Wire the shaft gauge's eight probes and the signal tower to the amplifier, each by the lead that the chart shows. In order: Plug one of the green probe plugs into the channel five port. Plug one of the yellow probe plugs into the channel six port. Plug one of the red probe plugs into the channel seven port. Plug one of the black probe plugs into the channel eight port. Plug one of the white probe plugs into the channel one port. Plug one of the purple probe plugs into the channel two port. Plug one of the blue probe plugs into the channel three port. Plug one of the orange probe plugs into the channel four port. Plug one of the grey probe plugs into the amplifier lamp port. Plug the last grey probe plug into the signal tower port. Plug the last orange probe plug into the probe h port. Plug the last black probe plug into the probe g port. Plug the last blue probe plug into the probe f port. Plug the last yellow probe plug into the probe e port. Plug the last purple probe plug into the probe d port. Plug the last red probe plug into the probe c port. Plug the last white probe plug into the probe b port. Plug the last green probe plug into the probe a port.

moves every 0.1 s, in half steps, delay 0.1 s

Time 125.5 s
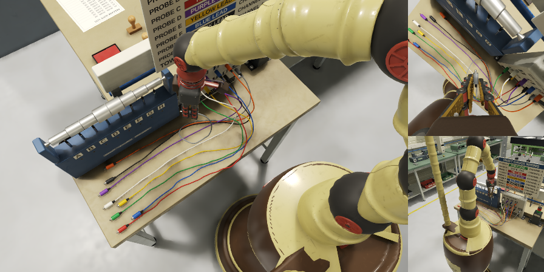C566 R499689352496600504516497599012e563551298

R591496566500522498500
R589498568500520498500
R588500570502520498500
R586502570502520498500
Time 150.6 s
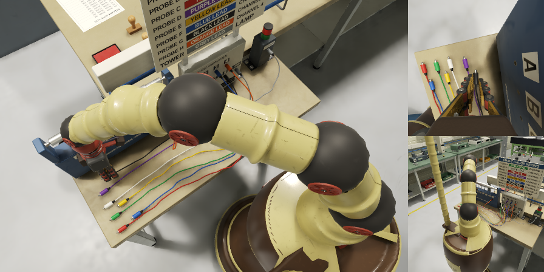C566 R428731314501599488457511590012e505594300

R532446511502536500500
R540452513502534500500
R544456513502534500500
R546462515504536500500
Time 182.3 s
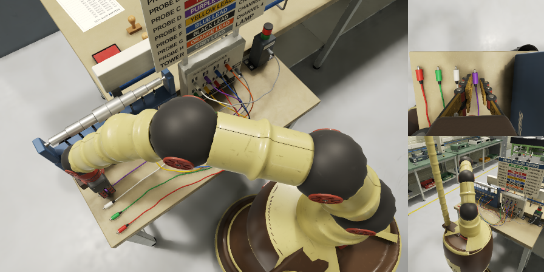C566 R424741303495600496438500579019e501598292

R502498500
hold
hold
hold
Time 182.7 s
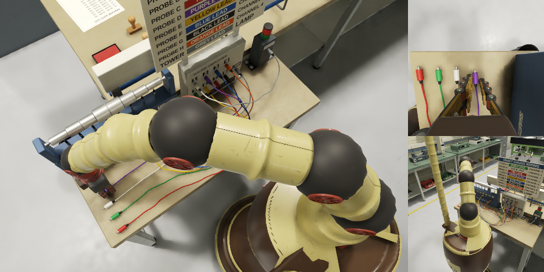C566 R424741303496600496438501579016e501599292

hold
hold
hold
hold
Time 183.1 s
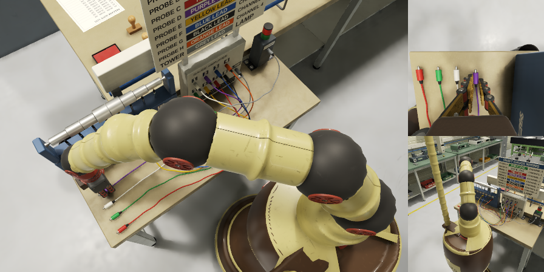C566 R424742303495600496438501579012e501599292

hold
hold
R504490500
R504482500
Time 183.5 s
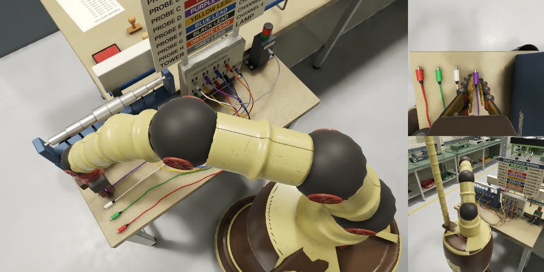C566 R424742303495600496438501579012e501599292

R504470502500506500500
R506462502500514500500
R506458502500524500500
R508456502500532500500
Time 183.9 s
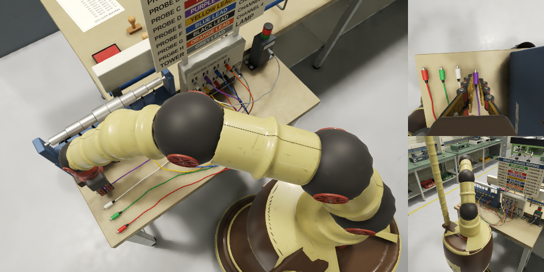C566 R424735303495600496444500583012e503595292

R508456504500536500500
R510456506500536500500
R512458506500536500500
R512458508500536500500
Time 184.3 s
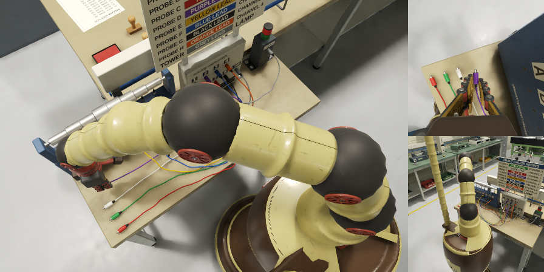C566 R426727304493600498468500595012e508588291

R516458508500536498500
R520460510500536498500
R520462512502536500500
R524464513500536500500
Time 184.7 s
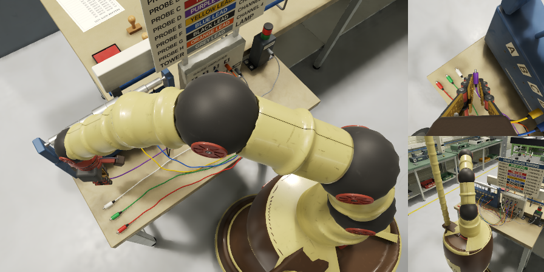C566 R429719307493600499496500600012e512582291

R526466515500536500500
R528470517500536500500
R530476521500536500500
R532480523500536500500
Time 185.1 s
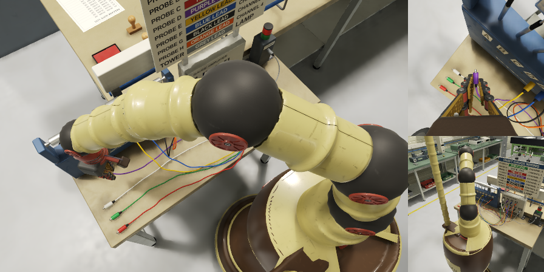C566 R434712310493600501523500597012e518577291

R534486523500536498500
R533492527500536498500
R529498531500536500500
R523500533502536500500
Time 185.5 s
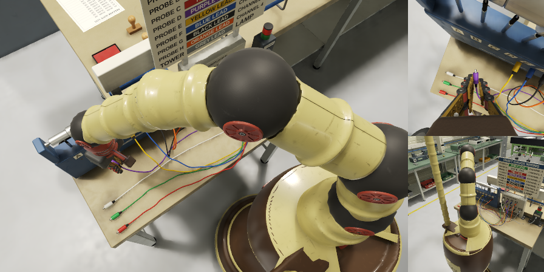C566 R441711316494600503549501587012e522573293

R521504534502536500500
R515508536500534500500
R507508538500534500500
R503508538502532500500
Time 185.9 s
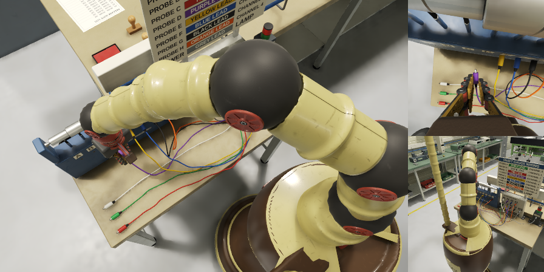C566 R444713324495600504571501571012e523573296

R499508532502522500500
R495508524500510500500
R496504516500504500500
R498500510
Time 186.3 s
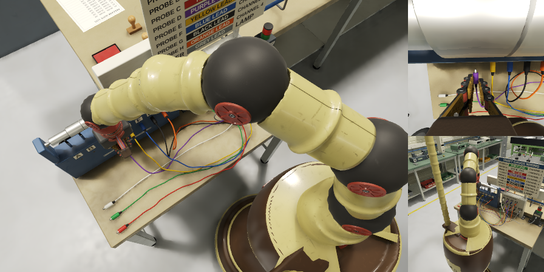C566 R443715330496600505580500560012e521576300

R500498504502500502500
hold
hold
hold
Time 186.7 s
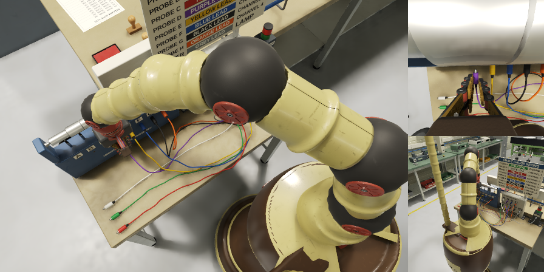C566 R442715331496600506580500560012e520577300

R498496504498500500500
R494496508
R494496510
R496496510
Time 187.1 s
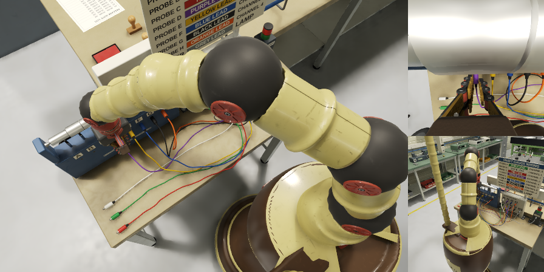C566 R441716333496600505580500560012e520578301

R496496510
R496496510
R494496512
R492496514
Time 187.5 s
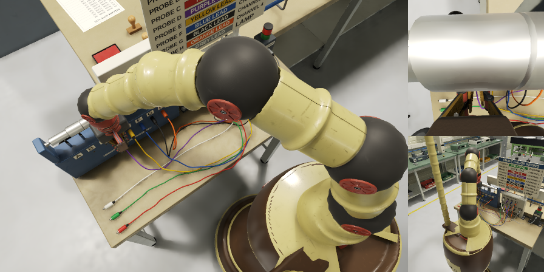C566 R440716334496600505580500560012e519579302

R490496516
R490496518
R492496514
hold
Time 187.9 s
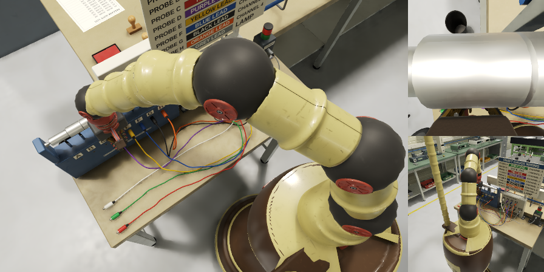C566 R439716336497600504580500560012e517581304

R498494506
R500494502
R504494498
R506494496
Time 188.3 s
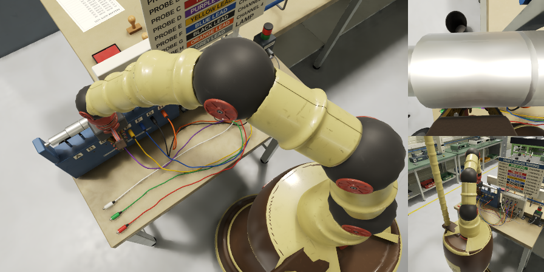C566 R439716336496600504580500560012e518580304

R506494496
R506494496
hold
hold
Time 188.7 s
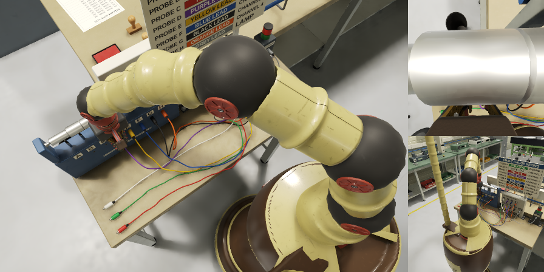C566 R439716336496600505580501560012e518579303

R506494496500500500515
R506494496500500500507
hold
hold
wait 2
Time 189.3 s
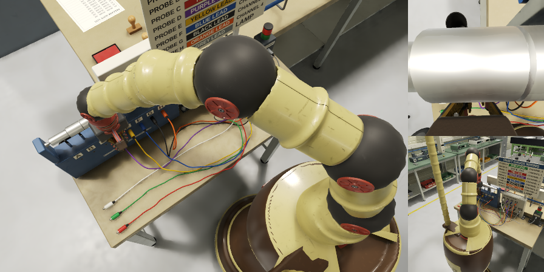C566 R439716335496600505580501560016e519579303

R502494500
R502482498
R504468490500498500500
R508458478500494500500
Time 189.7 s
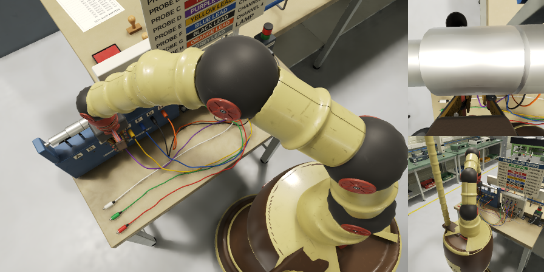C566 R439714335496600505580500560019e519578302

R511458464500484500500
R509462452500474500500
R511472444498468500500
R513482440498464500500
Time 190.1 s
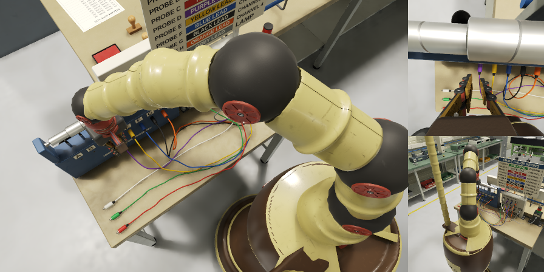C566 R441706328495600505572500569019e523573298

R517488440500462500500
R519490440500464500500
R521492438498464500500
R523496439498464500500
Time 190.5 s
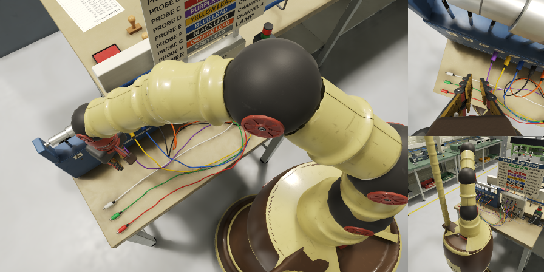C566 R443704315494600503551500586019e527568292

R523498441500464500500
R521500440500462500500
R521502440498462498500
R517504440498464500500
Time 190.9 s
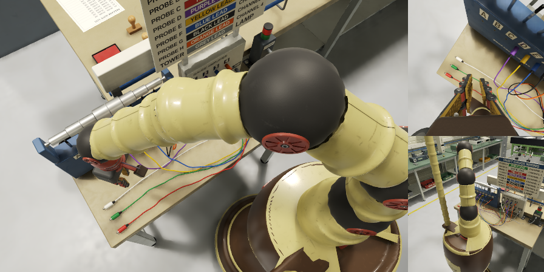C566 R448704301493600502525500597019e531566286

R515510440498464500500
R511516440500464500500
R503522442500464500500
R495530448498464500500
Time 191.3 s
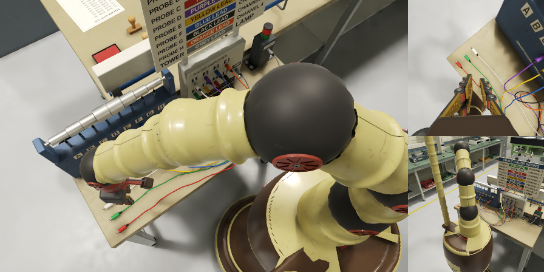C566 R450707288493600500497500600019e531565281

R489534454498464500500
R485540460498464500500
R481544466498464502500
R483548474500462502500
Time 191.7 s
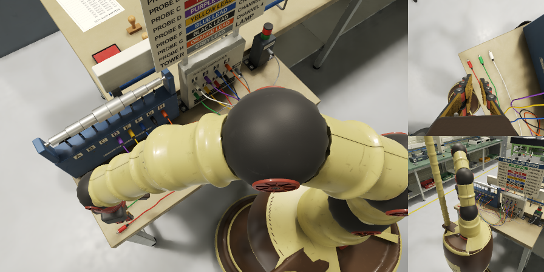C566 R448715278494600498470501595019e525570277

R486546482500464502500
R490542488498466500500
R496534492498472502500
R500522496500484502500
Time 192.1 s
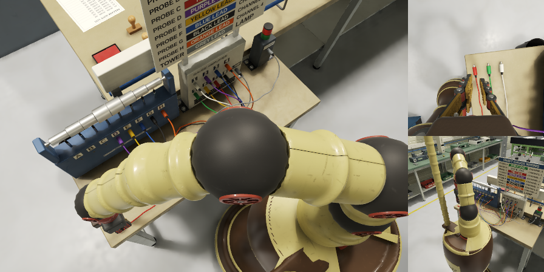C566 R444726273496600496445501583019e517578276

R502510498500492502500
hold
hold
hold
